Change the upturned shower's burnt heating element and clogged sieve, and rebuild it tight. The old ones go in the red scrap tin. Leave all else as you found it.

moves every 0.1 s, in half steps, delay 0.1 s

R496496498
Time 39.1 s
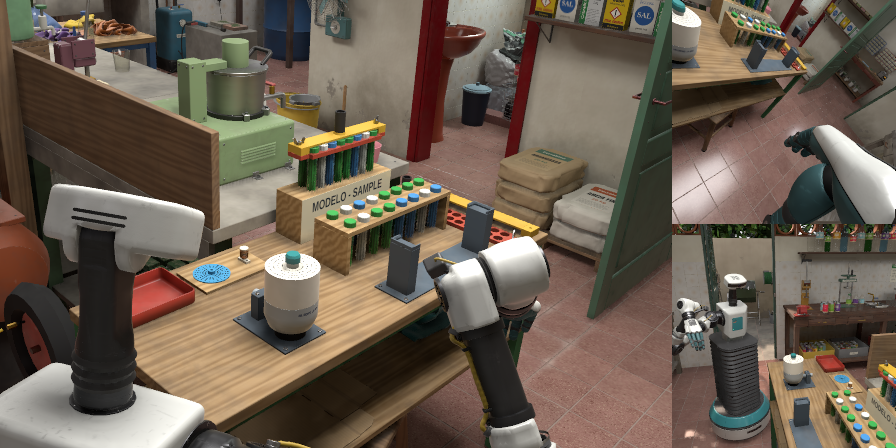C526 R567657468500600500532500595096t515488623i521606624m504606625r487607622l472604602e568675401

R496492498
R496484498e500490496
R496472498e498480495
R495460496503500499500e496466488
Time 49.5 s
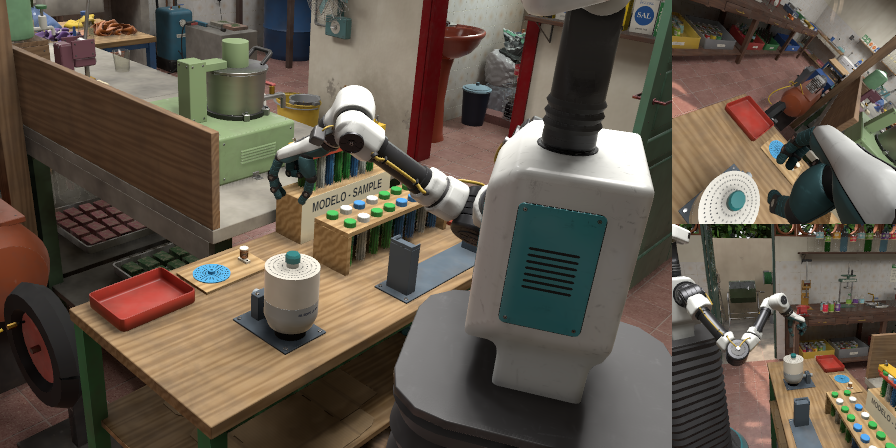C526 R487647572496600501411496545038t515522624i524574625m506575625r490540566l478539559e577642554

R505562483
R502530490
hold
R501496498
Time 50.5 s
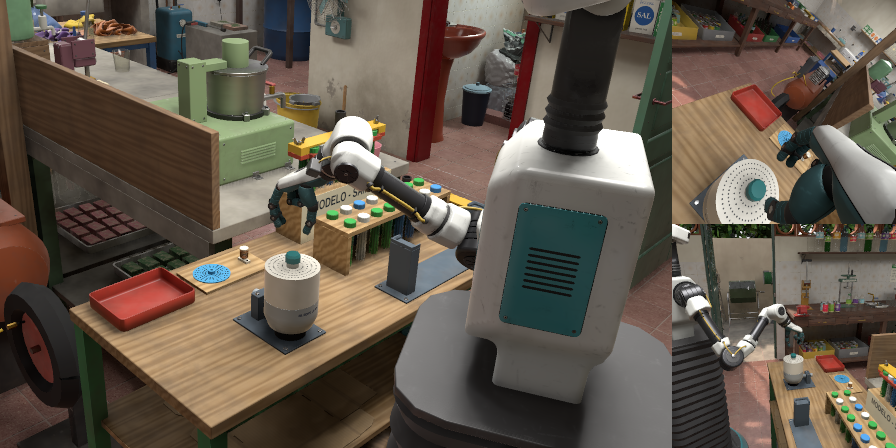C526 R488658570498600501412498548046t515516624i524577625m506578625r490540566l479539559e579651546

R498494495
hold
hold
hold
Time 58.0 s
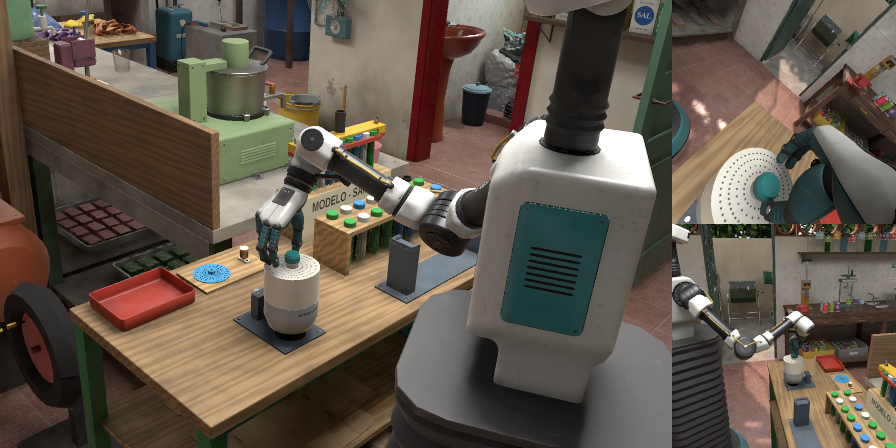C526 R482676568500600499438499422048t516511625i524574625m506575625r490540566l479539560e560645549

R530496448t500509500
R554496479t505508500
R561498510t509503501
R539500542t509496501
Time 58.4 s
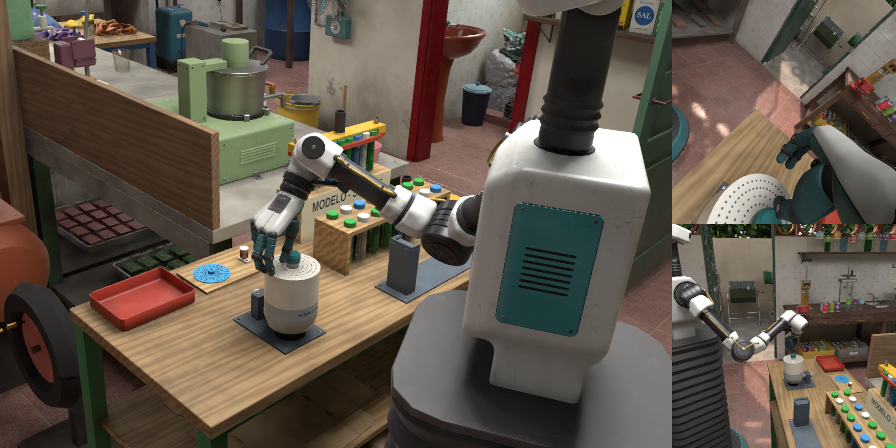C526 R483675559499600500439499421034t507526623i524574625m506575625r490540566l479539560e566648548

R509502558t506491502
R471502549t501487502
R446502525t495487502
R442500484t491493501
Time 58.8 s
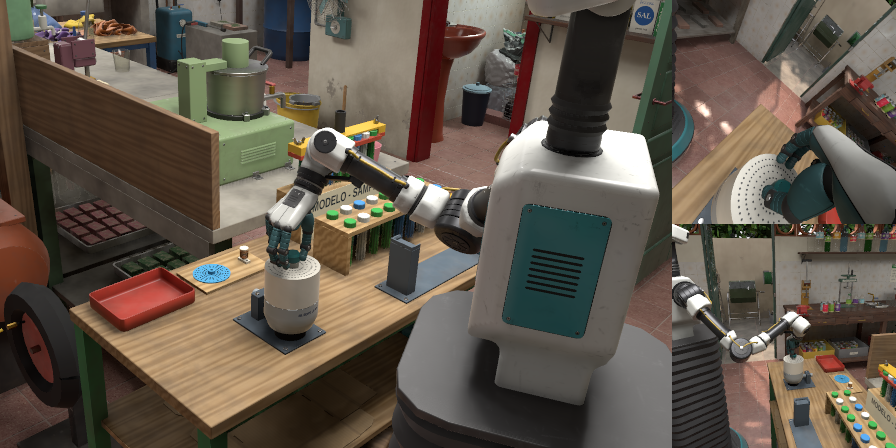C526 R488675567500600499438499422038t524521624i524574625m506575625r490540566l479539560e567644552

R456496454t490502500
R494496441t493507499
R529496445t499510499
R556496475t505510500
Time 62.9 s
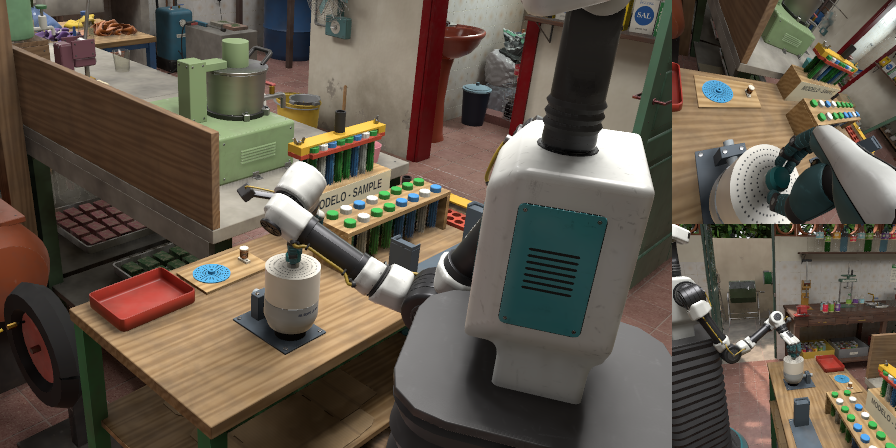C526 R489675570500600502502498600027t515524624i524567625m506566626r490540566l479539560e552664511

R502496496500400500500t501518496i499495498m500495497r500500497l501500497
R503494499500384500500t500515497i499496499
R503494499499382502500t500515496i499495499m500494498r500500497l501500497
R500492500499384502500t500516496i499494499m500493498r500500497
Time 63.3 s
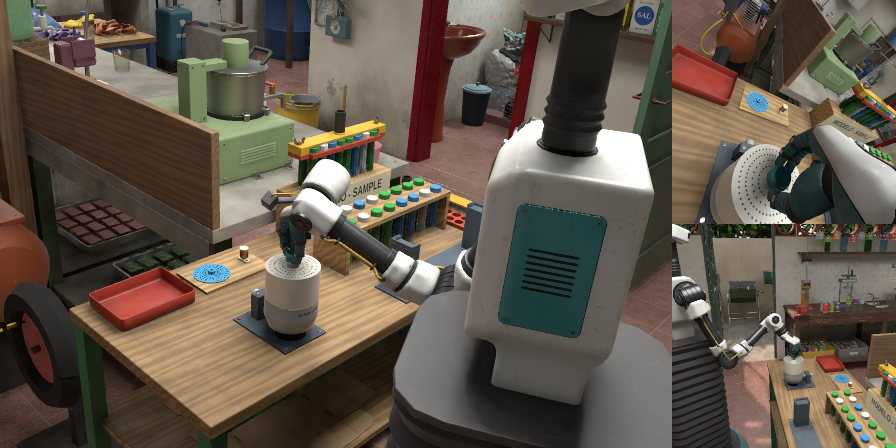C526 R489675570500600502441499581024t516527624i523567625m506566625r490540563l479539557e573664526

R499492497499386502500t499517495i499493498l500500498
R499492497499388502500m499492497r500500497l500500498
R500494496497390501500l500501498
R499494497497396501500
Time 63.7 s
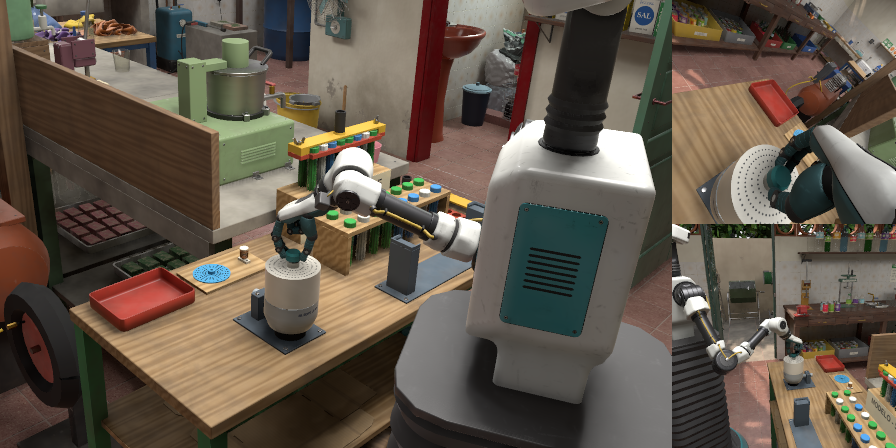C526 R489675570499600501404499527024t516528624i523567625m506567625r490540561l479539555e587651545

R499494497497400501500r500501497l500501498
R498494499499402502500
R498494499499400502500
R499494497499394502500t501515496r500501499l500501499
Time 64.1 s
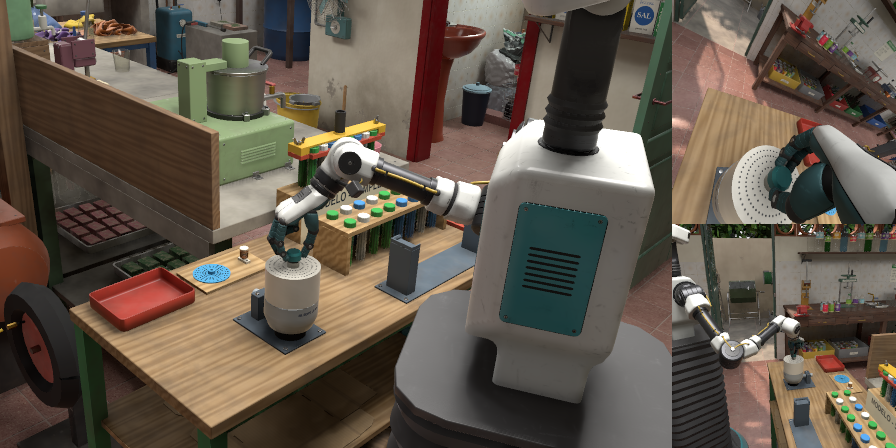C526 R489674570499600500412499452024t515528624i523567625m506567625r490541557l478541552e581641556

R499494497500388500500
R500494496498404499500
R498494495498442499500r500501499
R502496496
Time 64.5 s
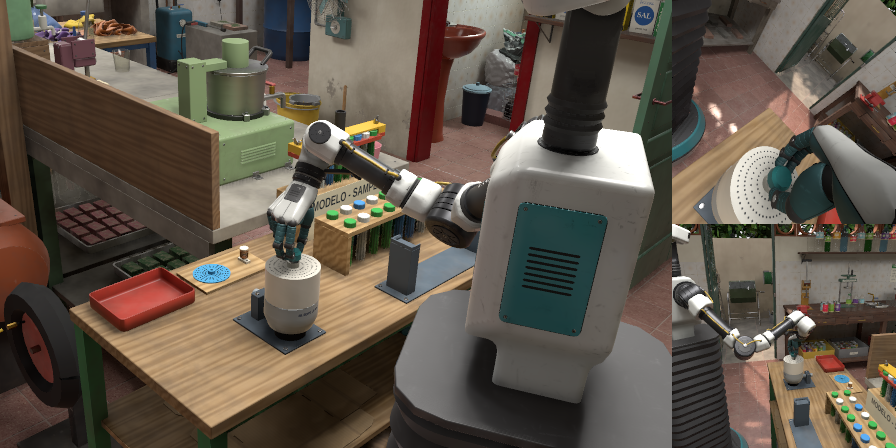C526 R489674570499600498456498410024t515528624i523567625m506567625r490542557l478542551e563642553

hold
hold
hold
hold
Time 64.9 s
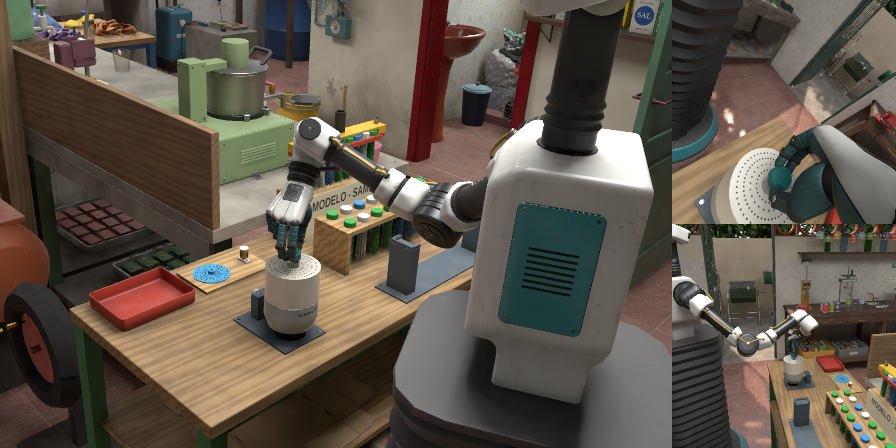C526 R489674570499600498464498407024t515528624i523567625m506567625r490542556l478542551e559641552

R499498497
R499498497
R499498497
hold
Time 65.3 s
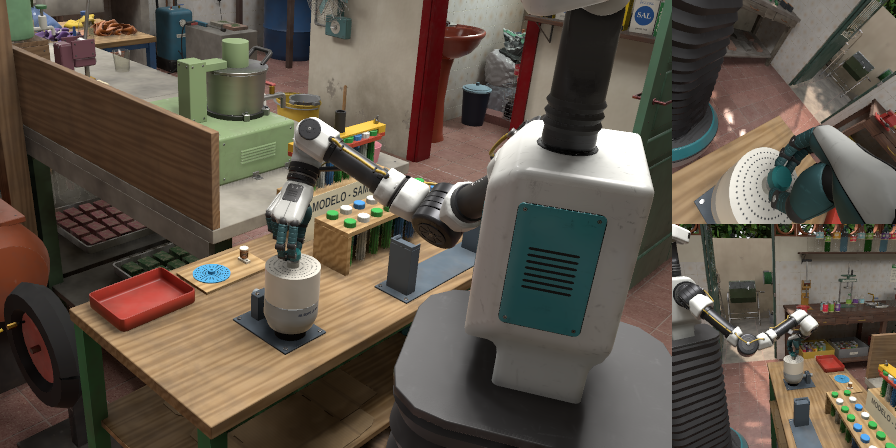C526 R489674570499600498464498407024t515528624i523567625m506567625r490542556l478542551e559641552

hold
R498480490500504500500t501518495i499492498m500491497r499501500
R495464476500510500500t501520494m500490496
R488470445502520501500i499491498
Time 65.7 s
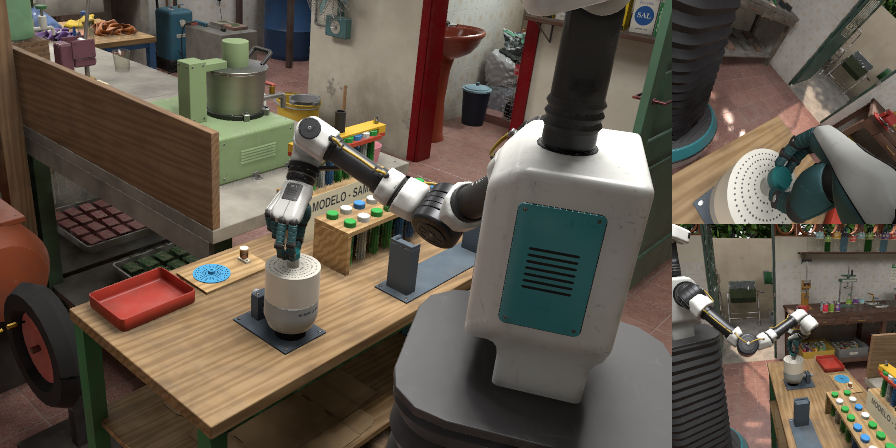C526 R488672569499600498462498407023t515528624i523566625m506567625r490543556l478542551e559641552

R483496415502530501500
R478532391500540500500t502520494m500489496
R475558388500550500500
R476584395500556500500
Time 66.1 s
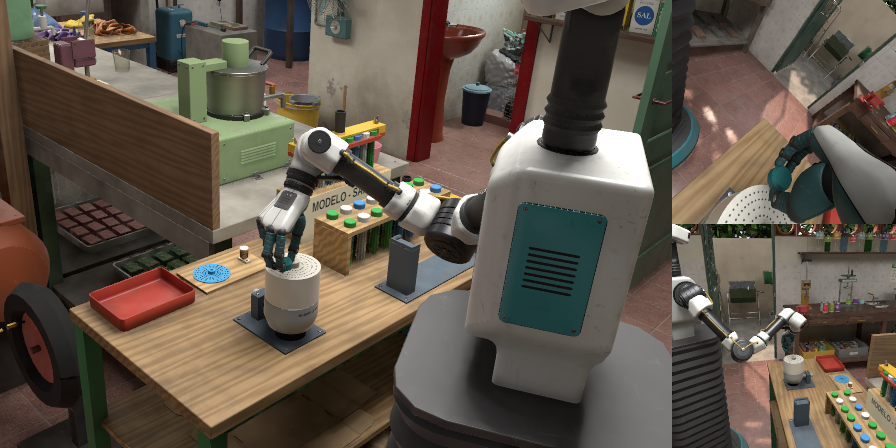C526 R485674553499600499443498418023t515528624i523566625m506566625r489543556l478542551e565647548

R478598406500560500500
R484608424500560500500
R487616438500556500500
R491624455502550501500
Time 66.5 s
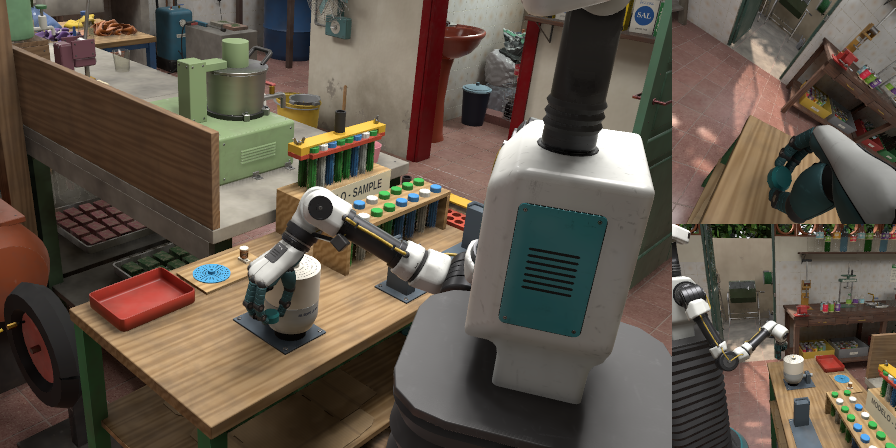C526 R481693536499600499416498446023t515528624i523566625m506566625r489543556l478542551e570663526

R494624467502544501500
R497604481502530501500
R499580491502516501500t501515496i499494498m500492497
R498546499502506501500t500505499i500498499m500497499
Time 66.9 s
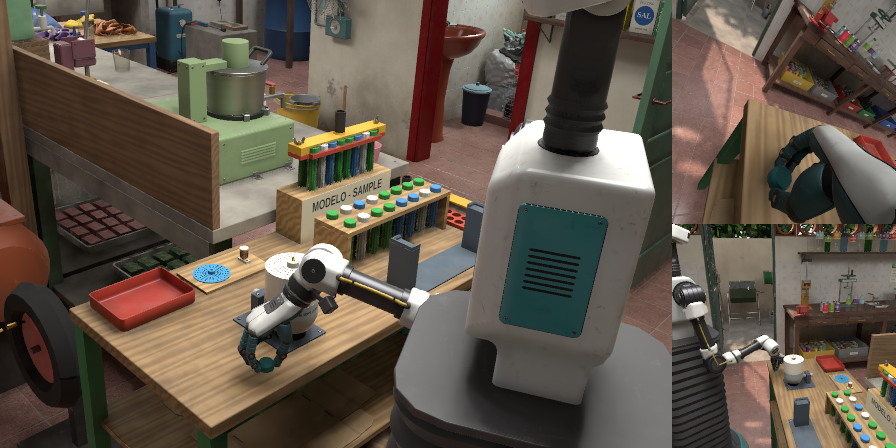C526 R479716530499600499405498470023t515528624i523566625m506566625r489543556l478542551e574670507

R500520500t500499500i500501500m500501500
R500504500t500497500i500503500m500503500
Rt500496500i500505500m500505500
Rt500493500i500507500m500506500r500498503l501498502
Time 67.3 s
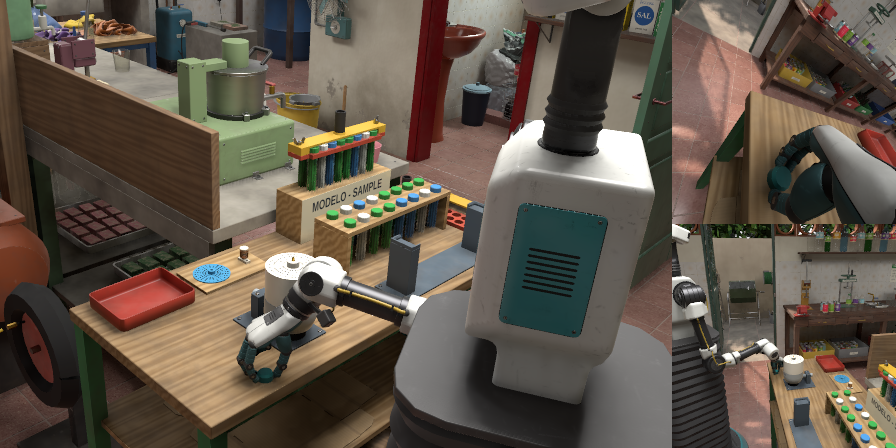C526 R479720530498600499404498471028t515526624i524569625m506569625r489543556l478542551e574671505

Rt500492500i500505500m500504500r501497504l501497503
Rt501493500i500501500r500498506l501498505
R500482500t501495500
R500450500r500500503l500499503
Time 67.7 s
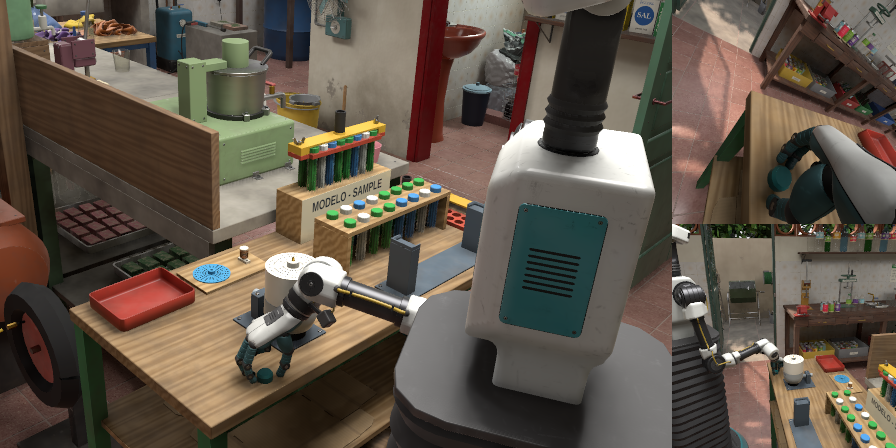C526 R479720530499600499404498471040t515518624i524573625m506574625r490540562l479539556e574671505

R500412504502510501500t500501500m500499500r500500504l500500504
R503384514500526500500t500507499i500499500m500498499r500500503l500500502
R508372534500540500500t500505500i500497500m500496500l500501502
R514372556500552500500t500504500r500500501
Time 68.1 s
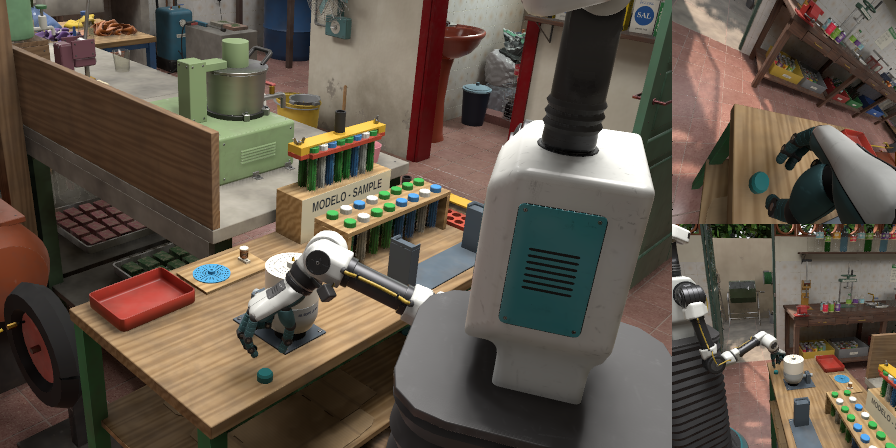C526 R480703533498600500402498482036t515521624i524573625m506572625r490540565l478539559e574670506

R520386578500558500500t500504500l501500500
R522398594500562500500t501513497i499495499m500495498r500500497l501500497
R524414605501558498500t500502500i500499500m500498500r501500500l501500500
R525426612501556498500t500507499i500496500m500495499r500500499l500501499
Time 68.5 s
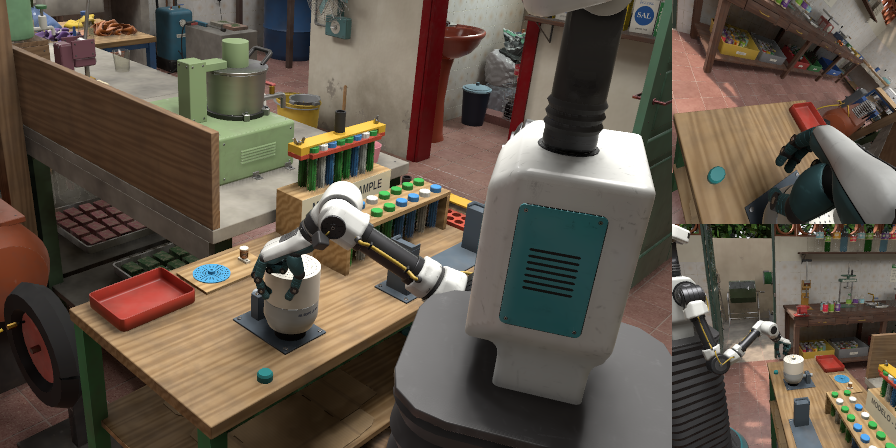C526 R484682548498600500402498520023t516530623i523568624m506568624r490540564l479539558e577668518

R526446604500544500500t499493502i501502501m500503501r500500502l500500502
R521466585500532500500m500503501l500500501
R515496554500518500500
R505522524i500501500
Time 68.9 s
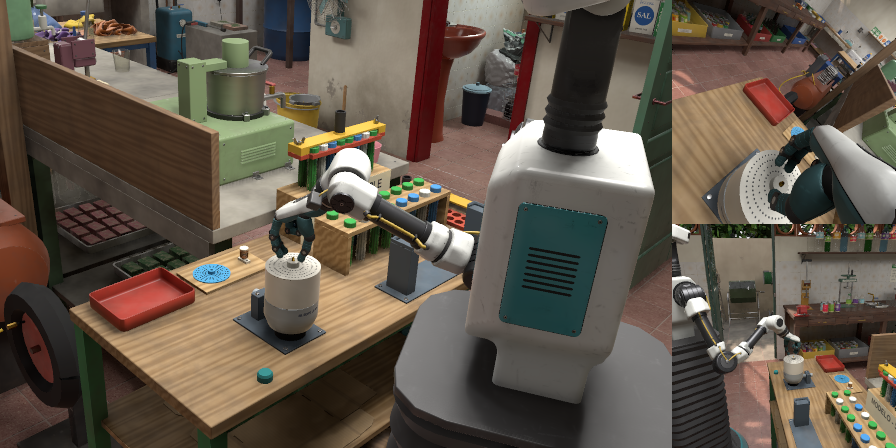C526 R488673568499600500411498546029t515525624i524569625m506569625r490540566l479539560e581658537

R501532503t500506500i500495500m500495500
R500524496t500506500
Rt500506500i500495500m500495500
Rt500504500i500495500m500495500
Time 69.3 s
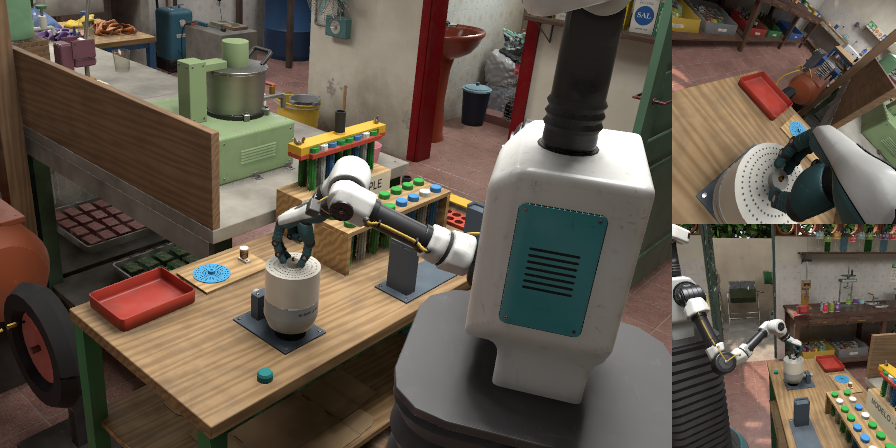C526 R489678570498600501412498547022t515529624i524565625m506566625r490540566l479539560e583658537

Rt500499500i500495500m501500500
Rt500503499i499498500m500498499
Rt501512496i499496498m500495497r500500498l500500498
R499494497t502517495i498494498m499492497r500500497l501500497
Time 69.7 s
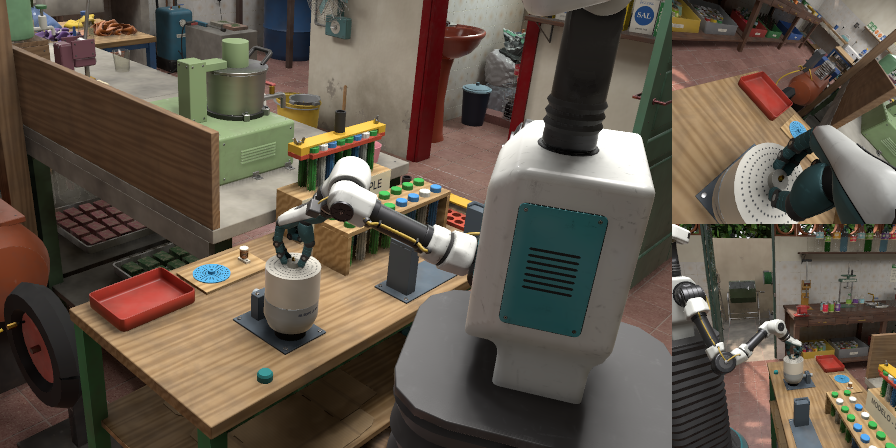C526 R489678570498600501412498547020t515529625i524563626m506564625r490540566l479539560e583658537

R499474497i499494498r500500497
R499446497i499493498r500500497l501501497
R498410499i499492497m500492497r500500497
R498386499r500500497l500500498
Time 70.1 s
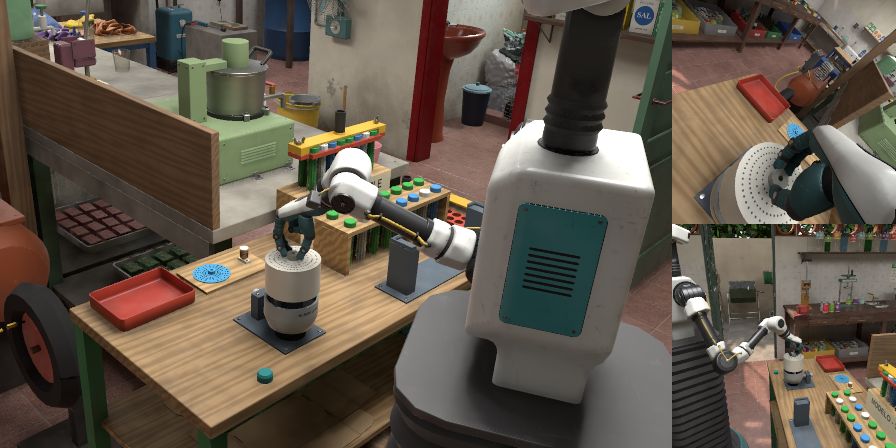C526 R489670570498600501412498547017t516531624i524563625m506564625r490540562l479540555e582655541

R498378506t501517495i498492498m500491497r500500497l500500498
R498392514t501519493i498491497m500490496l500500498
R495428543t501520493i498490497r500501497l500501498
R491466574l500501498
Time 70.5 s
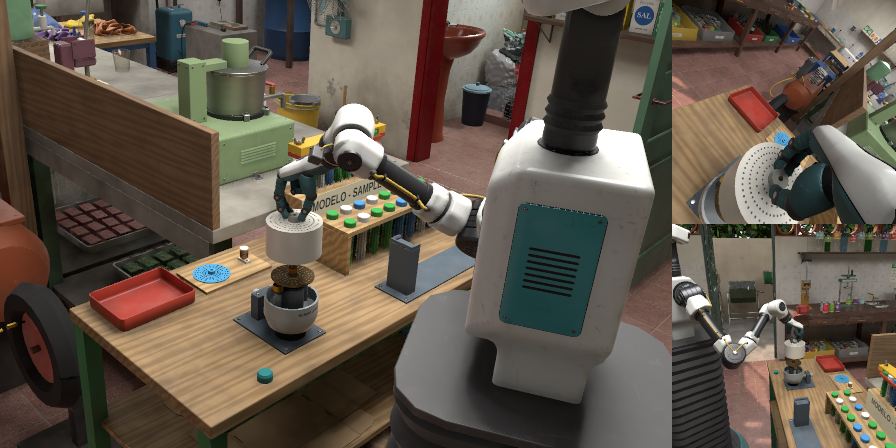C526 R489651572498600501412498547017t516531624i524563625m506564625r490540559l479540553e579647550

R488510601
R489540610r499501499l500501499
R489564610
R489576604
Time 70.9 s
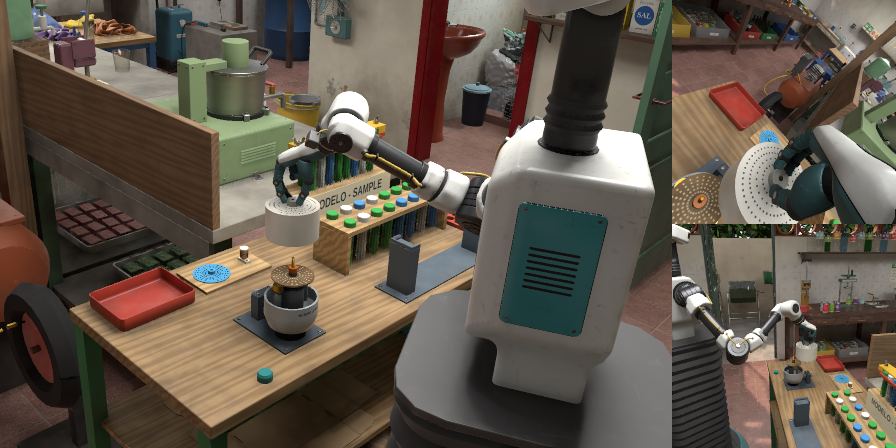C526 R487654592499600500412499547017t516531624i524563625m506564625r490541557l478541551e579639557

R489586595r500502499
R491596589
R493604579
R495610569
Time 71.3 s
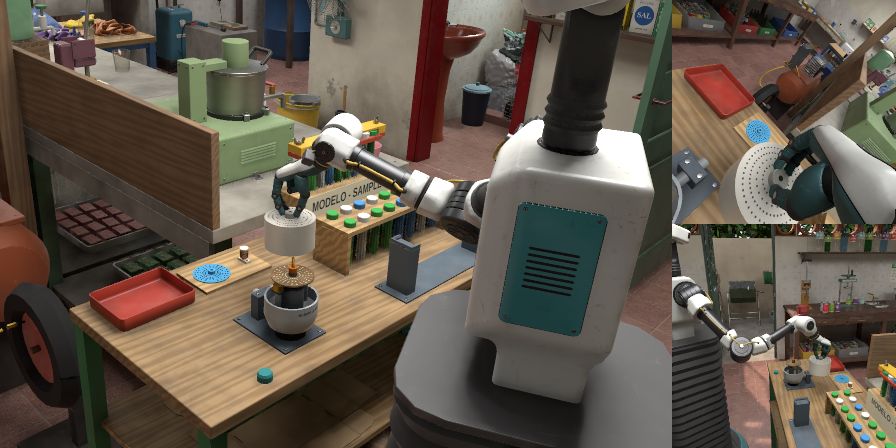C526 R485671611499600500412499547017t516531624i524563625m506564625r490543556l478542551e572641555

R496616552
R497616538
R499600519t500519494
R500576504t500515496i499492498m500492497
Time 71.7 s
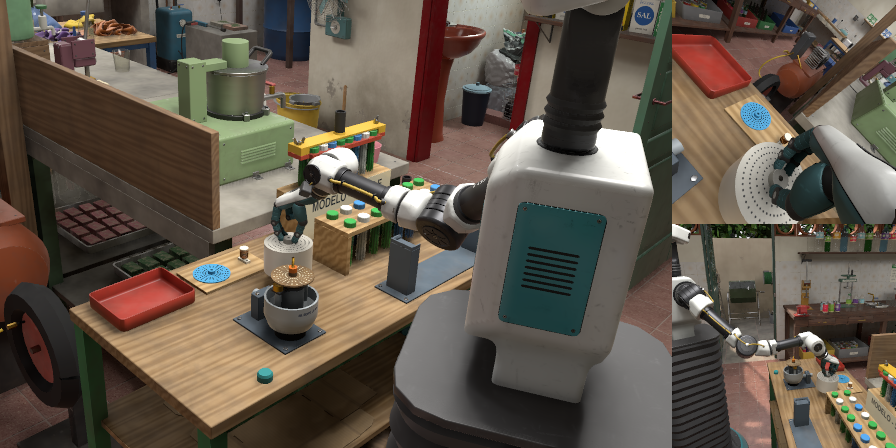C526 R484696622498600500412499547017t515531624i524563625m506564625r490543556l478542551e558642551

R500542496t500505499i500497499m500497499
R502518494t501499500i500501500m500501500
R502500496t501497500i500504500m500503500
Rt500496500i499505500m500505500
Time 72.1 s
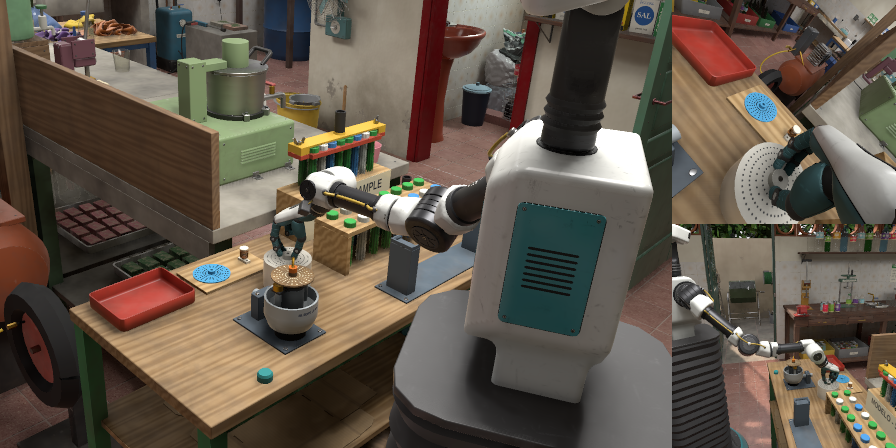C526 R483702622498600501412498547020t515529624i524564625m506565625r490543556l478542551e556642549

R502498496t500495500i499506500m500506500r500498503l500499501
Rm500504500l501498505
Rt500498500i500502500m500501500r500498507l500499504
R500482494r500500505l500499503
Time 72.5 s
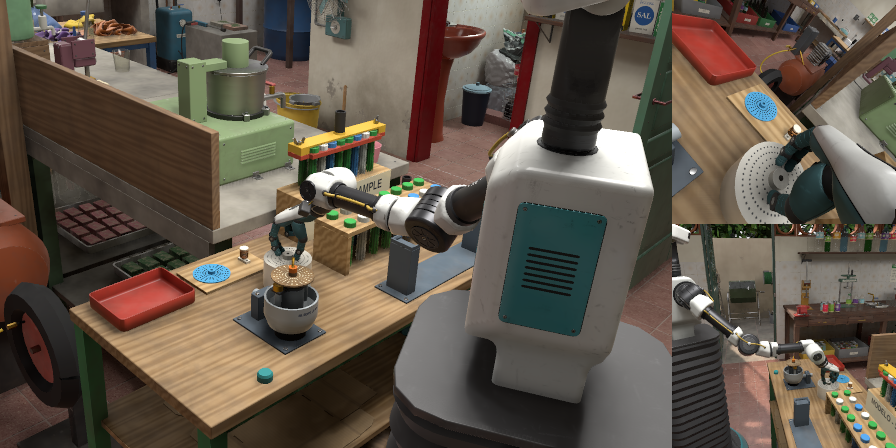C526 R483702622498600501412498547031t515524624i523570625m506571625r490541559l479540554e556642549

R503456488500498500500r500500503l500500502
R505436472500496500500t500503500i500499500m500499500r500499504l501499504
R508430445500492500500t500508499i500497500m500497499r500499502l501500502
R509434415500488500500t500502500i500499500m500499500r500500502l501500502
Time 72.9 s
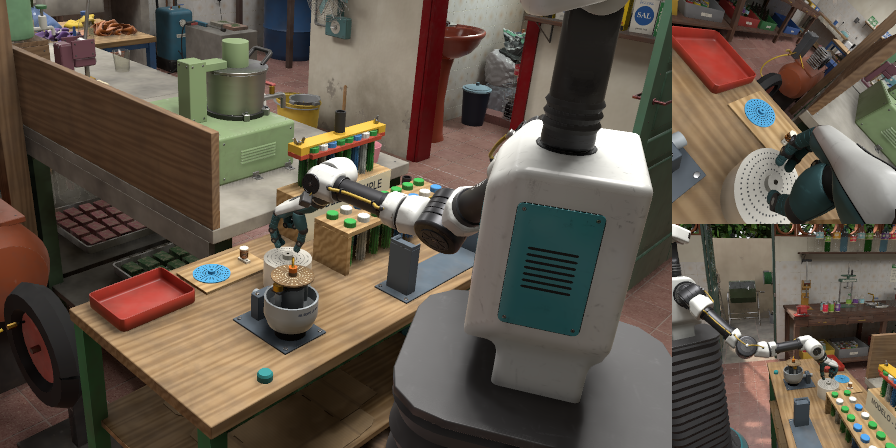C526 R484694619498600501411498546029t515526624i523569625m506570625r490540565l479539558e560643550

R511438394499484497500t500506498i500496499m500496499r500500499l501500500
R512444382499480497500t500499500i500499500m500501500r500500501l500500501
R514448374498480499500t500504499i500497499m500498499r500500499
R514456372498480499500t500508498i500496499m500497499r500500497l500500498
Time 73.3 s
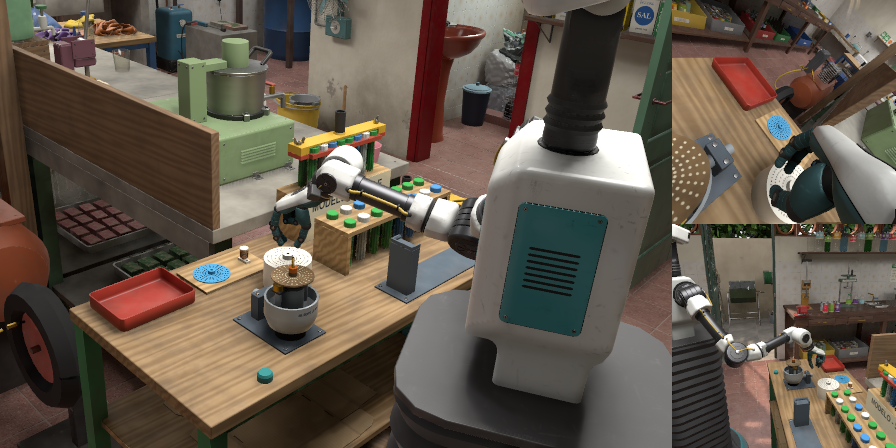C526 R486682596499600501406499534022t515530623i523566625m506567625r490540565l479539559e579647550

R514462374496482498500t501511497i499495499m500495499
R512470384496484498500t500494501i500502501m500500501r500500499l501500500
R509482406498488499500t499490503r500500502l500500502
R505500435
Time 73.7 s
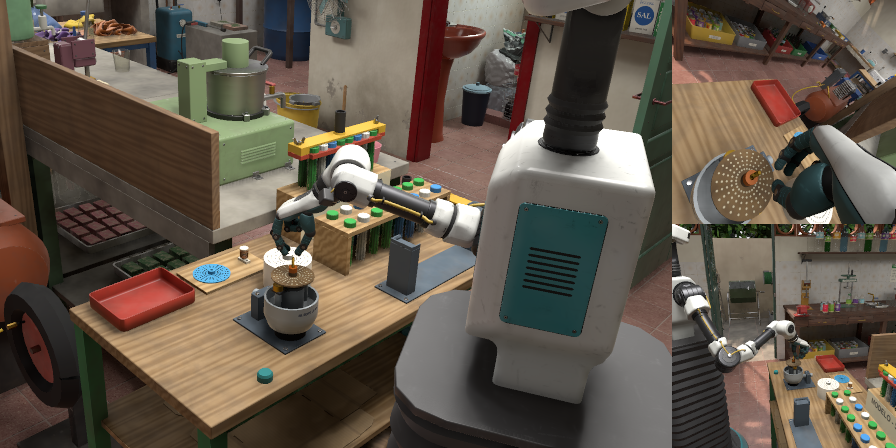C526 R489677576500600500403499525016t516534623i523564625m506565624r490540563l479539558e586648548

R501522466r500500502
R499532487t500506500i500496500m500496500
R499526497r500500501
R498512499t500506500i500495500m500496500
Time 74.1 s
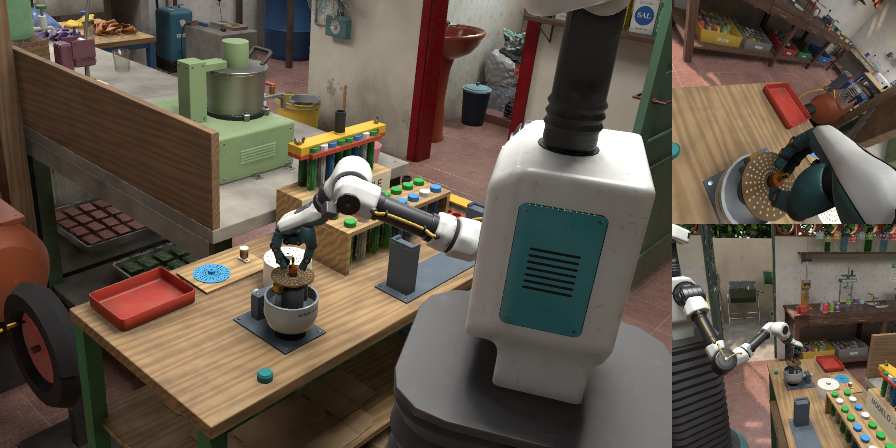C526 R489681569500600500403500524019t515530625i523564625m506564625r490540565l479539559e587653543

Rt500505500i500495500m500496500
Rt500505500i500495500m500495500
Rt500499500i500495500m500501500
Rt501505498i500498499m500499499
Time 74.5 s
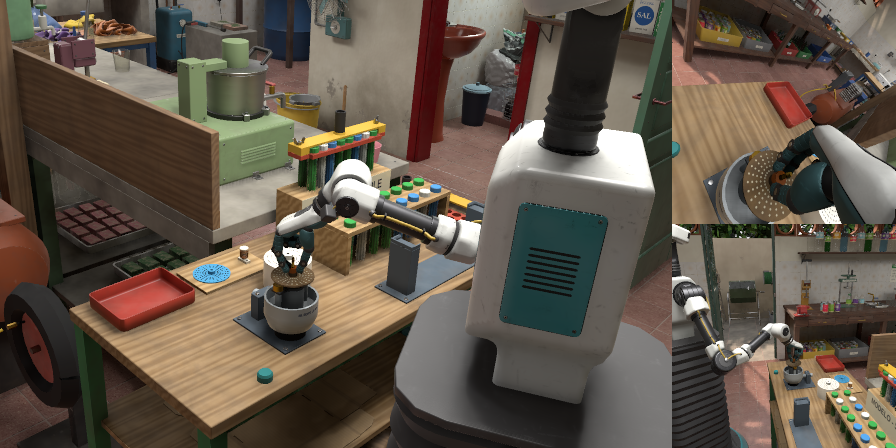C526 R489682570500600500403500523011t515534625i524560626m506560626r490540566l479539559e587654542

Rt501512496i499497498m500496498r500501498l500500498
R501482498t502514495i499497498m500495498r500500497l501500497
R501458498t501510497
R501440498i499495498r500500497l501501497
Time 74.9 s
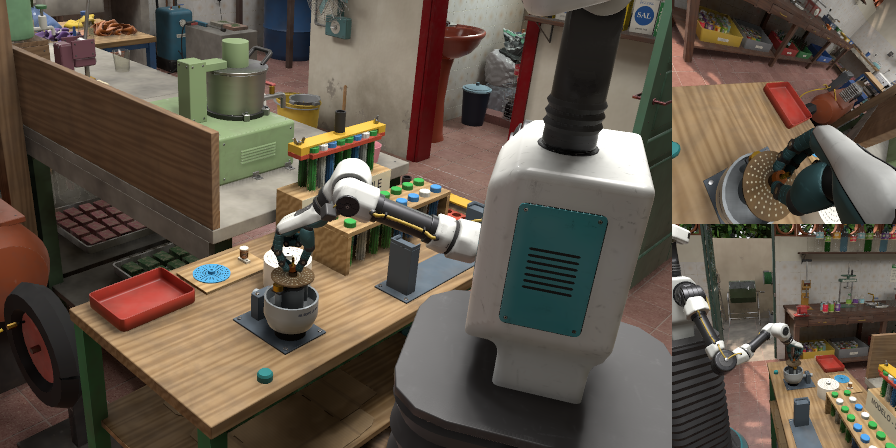C526 R489679570500600500403500523009t515536624i524560625m506561625r490540563l479539557e588652544

R503438499i499494498r500500497
R519458506500508500500m500495498l500500498
R541486517500516500500t501510497r500500497l500500498
R565518525501530498500l500500498
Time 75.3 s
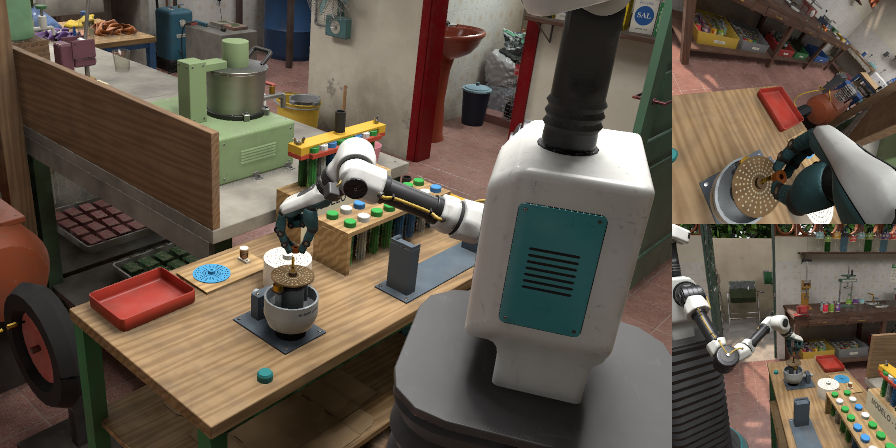C526 R493671571500600500404500528009t515536624i524560625m506560625r491540560l479540554e593644552

R579536533500544500500r500501497l500501498
R588550532500556500500t501511497l500501498
R592562534500566500500m500494498
R594572535500574500500i499494498r499501499l500501499
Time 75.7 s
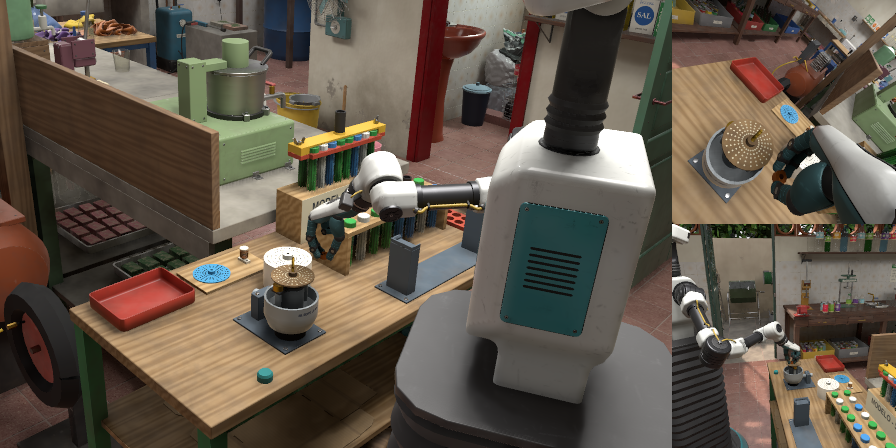C526 R509680578500600500419500559009t515536624i524560625m506560625r491541557l479541551e610624560

R592580538500582500500
R589584537500582500500t501513495i498493498m500494497r499501499
R584590533500580500500r500501499
R577594530500574500500
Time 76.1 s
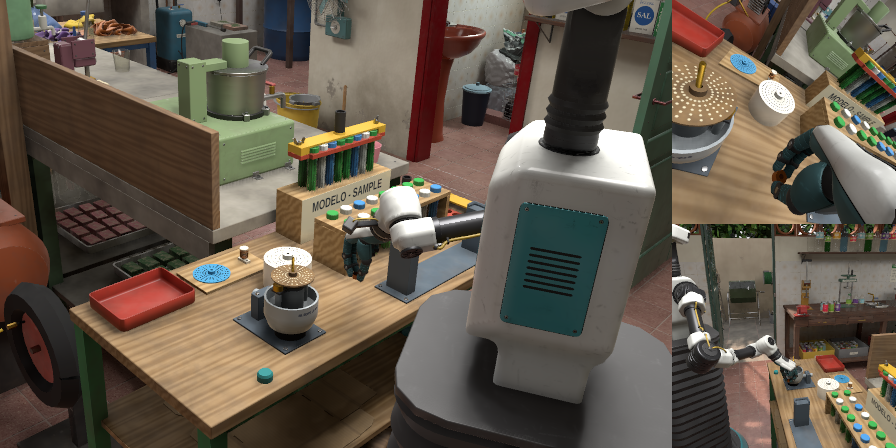C526 R527697586499600500460500592009t515536624i524560625m507560625r490542556l478542551e616637549

R565604525500566500500t502513496
R547598517501550498500
R525584508501530498500
R506556500500514500500t501507498i499496499m500496499
